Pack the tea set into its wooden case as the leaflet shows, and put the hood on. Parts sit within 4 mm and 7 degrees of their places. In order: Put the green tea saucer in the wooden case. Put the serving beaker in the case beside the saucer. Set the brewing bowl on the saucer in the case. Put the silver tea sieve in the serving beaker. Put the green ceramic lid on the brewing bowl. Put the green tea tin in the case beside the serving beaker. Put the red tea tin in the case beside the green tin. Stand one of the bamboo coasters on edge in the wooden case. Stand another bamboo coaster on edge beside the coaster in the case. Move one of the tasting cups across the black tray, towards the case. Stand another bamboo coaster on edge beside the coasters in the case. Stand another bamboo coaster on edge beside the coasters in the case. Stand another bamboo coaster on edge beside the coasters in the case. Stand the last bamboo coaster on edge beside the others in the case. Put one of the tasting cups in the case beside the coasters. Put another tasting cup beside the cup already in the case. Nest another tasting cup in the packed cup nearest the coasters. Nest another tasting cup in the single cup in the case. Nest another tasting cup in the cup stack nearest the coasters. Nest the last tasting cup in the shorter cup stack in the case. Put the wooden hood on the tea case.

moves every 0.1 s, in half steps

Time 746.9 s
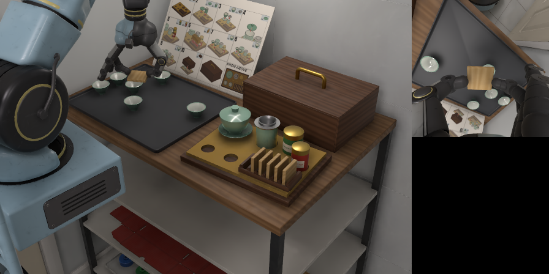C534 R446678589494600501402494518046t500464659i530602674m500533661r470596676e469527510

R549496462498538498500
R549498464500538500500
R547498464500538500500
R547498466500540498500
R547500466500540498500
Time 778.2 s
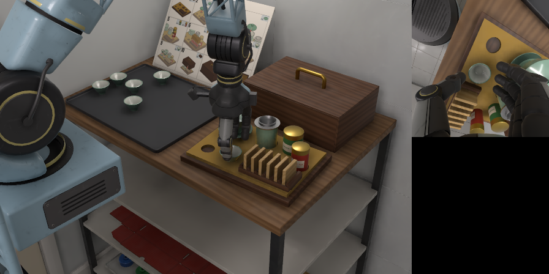C534 R510695524501600504522496597064t500456676i530542678m500543678r470542678e491518481

hold
hold
R495474505500498500500t500497500i500502500m500502501r500502501
R486450514
R468440532500496500500t500498500m500502500r500502500
R449450554500494500500
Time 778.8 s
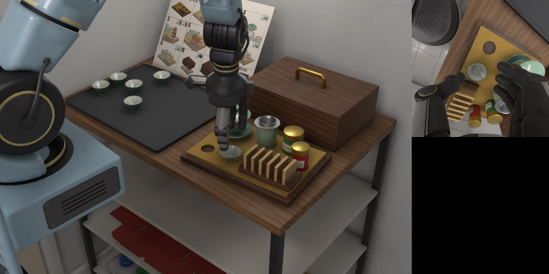C534 R507687527501600504521496598068t500454676i530544678m500544678r470544678e486513478

R434468570500494500500
R428484575500494500500
R427494577
R429498579500494500500
R427500579500494500500
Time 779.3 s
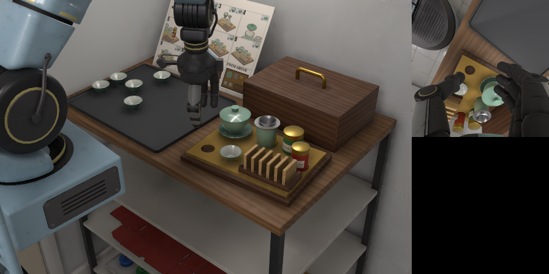C534 R489682546501600504516496599068t500454676i530544678m500545678r470544678e474512489

R425500577500494500500e468514544
R427498577500494500500e470514542
R429500577500494500500e466516544
R427500579502494500500e464516546
R425500577502492500500e462518543
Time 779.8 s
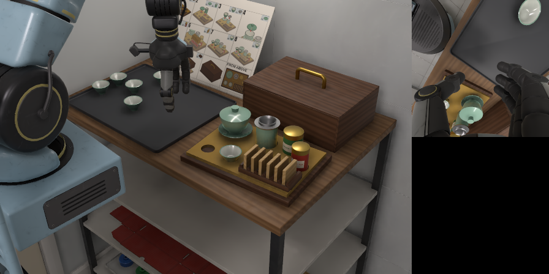C534 R469682566501600504511496599068t500454676i530544678m500545678r470544678e464515500

R427498577
R427498577500494502500
R425498577500494500500
R428502575500494500500
R427510577502494500500
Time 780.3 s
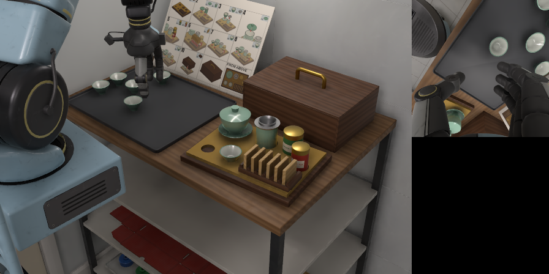C534 R449682586500600503505497600068t500454676i530544678m500545678r470545678e454521512

R432524574502494500500
R446542559502494500500
R460554541
R481554522502498500500
R493544509
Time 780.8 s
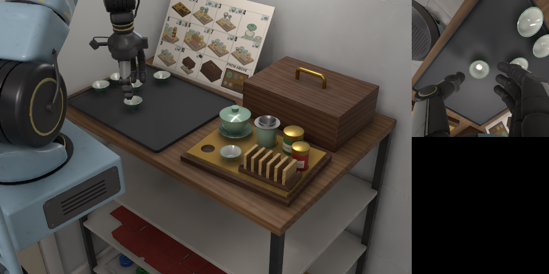C534 R437693600500600503501497600068t500454676i530544678m500545678r470545678e447533524

R498524500
hold
hold
hold
hold
hold
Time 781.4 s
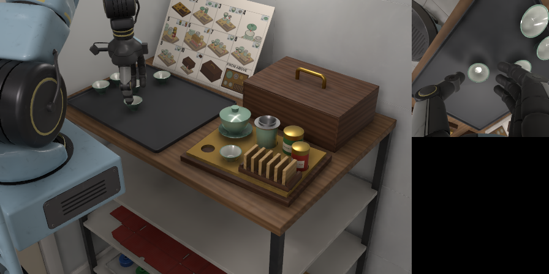C534 R436696600500600504501496600068t500454676i530544678m500545678r470545678e447535526

R502500498
hold
hold
hold
R501516496
R503532496498498500500
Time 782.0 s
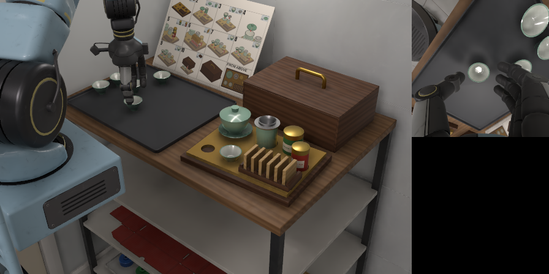C534 R437697599500600504501496600068t500454676i530544678m500545678r470545678e447536526

R503538496
R502532498500500500500
R502518500
hold
R500500500
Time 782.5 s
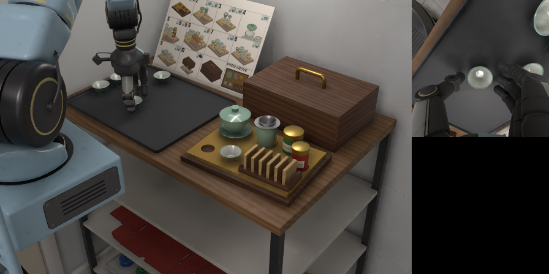C534 R437704599500600503501497600068t500454676i530544678m500545678r470545678e447540529

hold
hold
hold
Rt500504500i500496500m500497500r500497500
Rt500507500i500493500m500493500r500493500
Rt500510500i500495500m500490500r500490500
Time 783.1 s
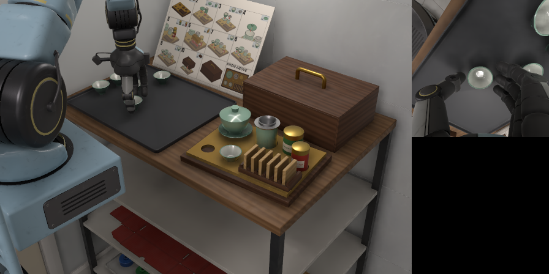C534 R437704599500600504501496600063t500456676i530541678m500542678r470542678e447540529

Rt500505500i500495500m500495500r500495500
Rt500505500i500495500m500495500r500495500
Rt500502500i500499500m500499500r500501500
Rt500505499i500499499m500497499r500499500
hold
R500488500t500505499i500498499m500495499r500498500
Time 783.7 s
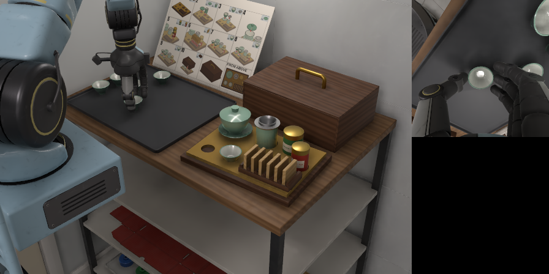C534 R437704599500600504501496600054t500462676i530536678m500539678r470536678e447540529

R502468498
R514448484500498500500
R534440460500494500500m500494499
R552450440500492500500
R566472426500492500500
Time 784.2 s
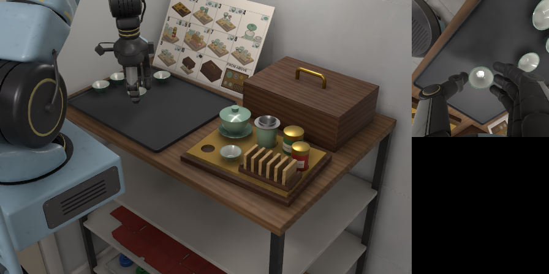C534 R443692592500600504497496600054t500462676i530535677m500539678r470534678e451530520

R571492421498490500500
R571498419498490502500
R571498419500490502500
R573498419500490500500
R571500419498490500500
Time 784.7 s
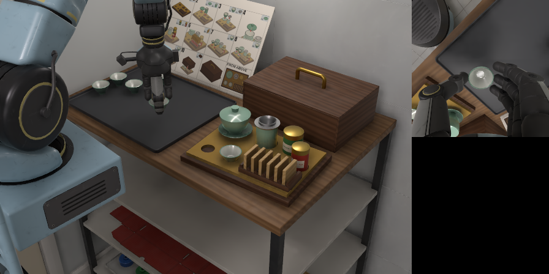C534 R462691571499600504488496599054t500462676i530535677m500539678r470534678e464522508

R571500421498490500500
R571500419500490500500
R571500419500492500500
R571500419498492500500e556490445
R571500421498490500500
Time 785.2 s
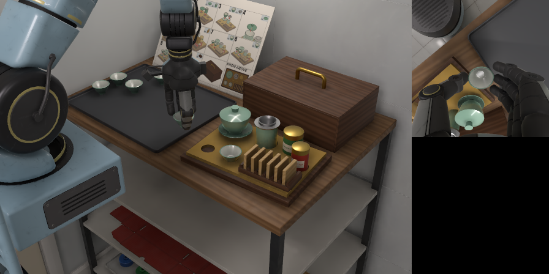C534 R481691551499600504479496598054t500462676i530535677m500539678r470534678e478518495

R569502422500492500500
R562508429500494500500
R546516445498494500500
R528526469
R512524487
